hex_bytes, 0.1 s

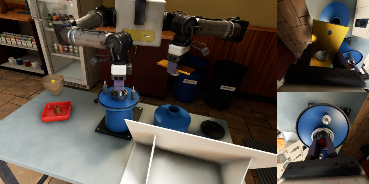R -57 337 567, 0 100 0, -5 0 100, 23. L 180 277 640, 0 100 0, -61 0 -79, 58. Camera 552, 3 54 84, 100 -6 0

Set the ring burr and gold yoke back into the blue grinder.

8008008008007FDAA5DAB800800800800800800805
